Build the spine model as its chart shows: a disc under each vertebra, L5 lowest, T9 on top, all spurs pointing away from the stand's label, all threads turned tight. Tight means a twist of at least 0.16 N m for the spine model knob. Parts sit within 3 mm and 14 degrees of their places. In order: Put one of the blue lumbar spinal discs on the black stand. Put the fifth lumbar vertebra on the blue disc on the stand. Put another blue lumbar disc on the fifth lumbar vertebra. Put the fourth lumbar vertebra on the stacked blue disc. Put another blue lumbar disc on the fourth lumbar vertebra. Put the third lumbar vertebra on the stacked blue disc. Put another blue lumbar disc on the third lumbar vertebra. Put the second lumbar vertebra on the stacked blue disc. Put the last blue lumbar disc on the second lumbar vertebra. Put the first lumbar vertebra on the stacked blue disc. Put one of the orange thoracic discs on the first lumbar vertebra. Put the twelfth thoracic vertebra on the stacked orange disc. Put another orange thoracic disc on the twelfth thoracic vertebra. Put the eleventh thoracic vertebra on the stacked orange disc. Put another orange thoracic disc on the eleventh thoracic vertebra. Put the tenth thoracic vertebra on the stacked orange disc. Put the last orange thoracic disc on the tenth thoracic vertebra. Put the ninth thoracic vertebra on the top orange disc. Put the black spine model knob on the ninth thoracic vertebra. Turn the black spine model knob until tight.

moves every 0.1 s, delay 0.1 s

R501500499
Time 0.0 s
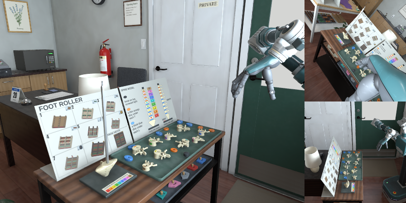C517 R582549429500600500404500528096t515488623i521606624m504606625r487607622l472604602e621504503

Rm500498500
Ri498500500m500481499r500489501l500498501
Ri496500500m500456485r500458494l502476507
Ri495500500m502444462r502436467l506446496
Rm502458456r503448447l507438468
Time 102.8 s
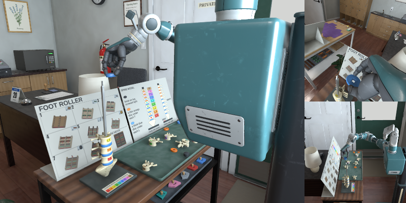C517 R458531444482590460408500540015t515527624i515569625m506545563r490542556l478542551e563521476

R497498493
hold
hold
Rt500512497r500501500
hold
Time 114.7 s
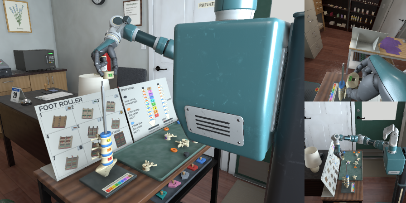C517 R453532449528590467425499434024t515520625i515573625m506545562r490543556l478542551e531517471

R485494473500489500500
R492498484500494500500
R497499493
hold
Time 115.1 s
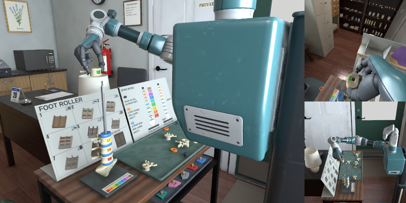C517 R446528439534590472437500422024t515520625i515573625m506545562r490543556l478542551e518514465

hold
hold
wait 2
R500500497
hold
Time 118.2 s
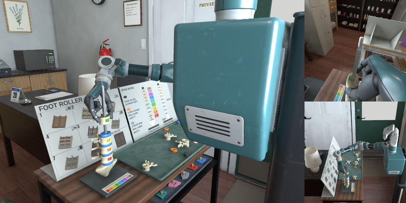C517 R452573433536587467433500425024t516520625i515572625m506545562r490543556l478542551e530537467

R500516498
R500507498
hold
hold
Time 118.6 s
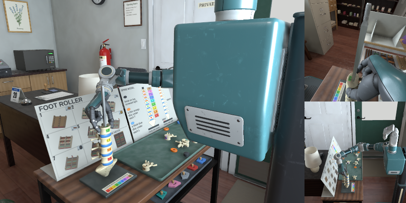C517 R453580432536587467433499425024t516520625i515572625m506545562r490543556l478542551e530541467

Rt501511498i501491499
R500499498t500504500i500497500
R500498498t500499500i500501500
R499497499t500499500i500501500
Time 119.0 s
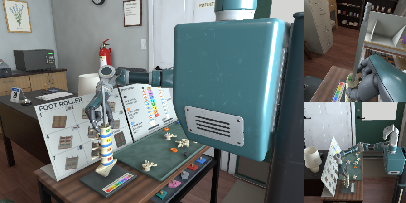C517 R452580432536587467433500426025t517519625i515573625m506545562r490543556l478542551e530541467

R497492501t500499500i500502500
R493486504t500498500i500503500
R484479511t500494500i500506500m500500502r500499501l500499501
R478477520500501500500t499494499i500506500m500499506r500497503l500499504
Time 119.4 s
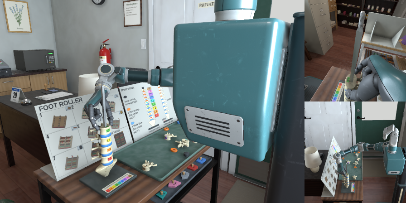C517 R451577434536587467433499426028t516517625i515575625m506545562r490543556l478542551e529539466

R480482534500508500500t499496499m500498507r500498506l500499503
R490491545501516500500t499499500m500499507l501498505
R511503553501526500500m500500506r500500503l500500503e536499517
R530513553501533500500r500500502l500500503e563505524
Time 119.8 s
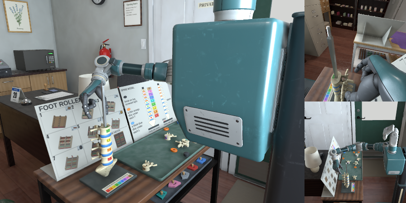C517 R444571447532587463426500433035t516511624i515581625m506543570r490540561l478540555e524535466

R541520553501537501500r500500502l500500502e577508523
R540520551501536501500m500500501r500500502e575506514
R536519546501534500500r500500502
R531516540501530500500r500500502l501500501
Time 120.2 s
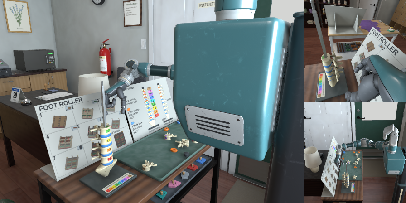C517 R458577468511588454403500476035t515512625i515581625m506544574r490540564l478539558e553537473

R523512529501522500500r500500502
R515507519501514500500
R507504508501507500500
hold
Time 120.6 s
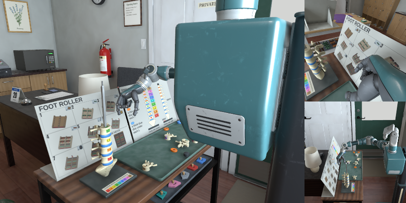C517 R468583481496589454400500509035t515512625i515581625m506543574r490540566l479539559e570536473

hold
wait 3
R500499499
R500498499
hold
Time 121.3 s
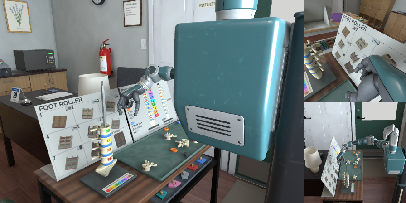C517 R468583482495589454401500511035t515512625i515581625m506543574r490540566l479539559e571536473

hold
hold
B500498500
R501500499 B499493500
B499485500
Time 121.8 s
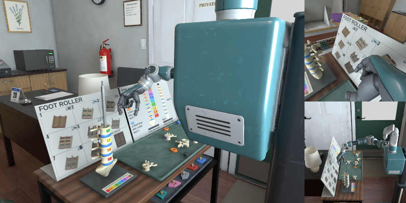C517 R468583482495589454401500511035t515512625i515581625m506543574r490540566l479539559e571536473

B499477501
B499469501
B498463501
R500499498 B498458501
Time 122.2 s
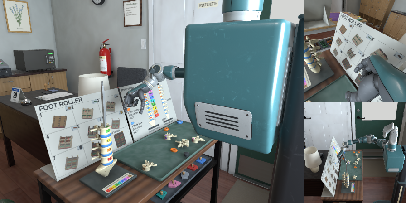C517 R475583490495589454401500511035t515512625i515581625m506543574r490540566l479539559e577536479

B497454501
B497451501
B497450501
B498451501
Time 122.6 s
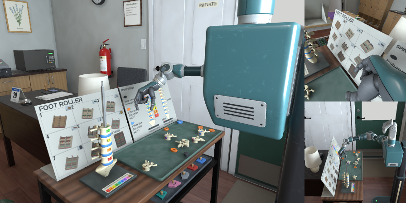C517 R488583503495589454401500510035t515512625i515581625m506543574r490540566l479539559e589536493

B498452501
B498455501
B498459501
B498465501
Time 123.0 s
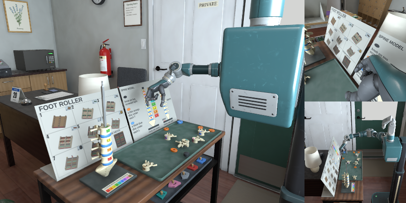C517 R501583519495589454401500510035t515512625i515581625m506543574r490540566l479539559e604536511

B498471501
B499478500
B499485500
hold
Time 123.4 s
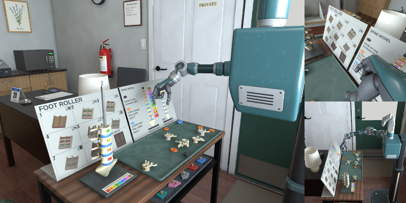C517 R508583526495589454401500510035t515512625i515581625m506543574r490540566l479539559e610536517

hold
hold
hold
hold
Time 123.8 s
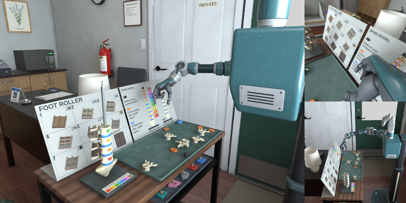C517 R508583526495589454400500510035t515512625i515581625m506543574r490540566l479539559e611536518

hold
hold
hold
hold
R504502504500502500500
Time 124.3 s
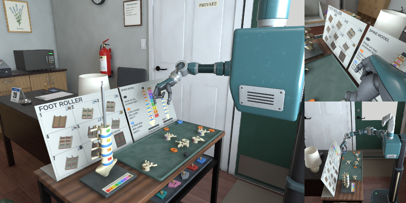C517 R508583526495589454400500510035t515512625i515581625m506543574r490540566l479539559e611536518

R509506511500505500500
R516512521500510500500
R521517528501514500500
R527522537501518500500
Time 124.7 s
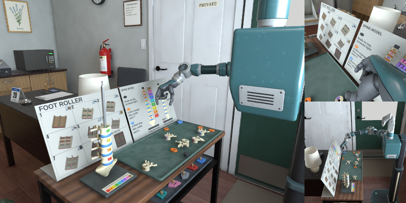C517 R514588534490589455403500522035t515512625i515581625m506543574r490540566l479539559e616536517

R531525542501520500500
R533526545500521499500
R533526546500522499500e516499496
R533527546501522500500e512500497
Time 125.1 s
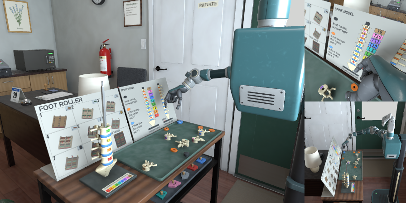C517 R525597550479589459411500546035t515512625i515581625m506543574r490540566l479539559e623537515

R533527545501522500500
R533526544501521500500
R531525544501521499500
R528523539501519499500
